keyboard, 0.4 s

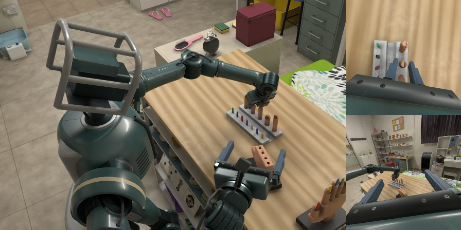R 130 638 575, 44 7 90, 89 -13 -43, 110. L 248 1032 1194, -17 88 44, 94 0 35, 29. Base. Camera 1878, -6 66 75, 100 10 0

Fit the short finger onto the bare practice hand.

L> a1 f11
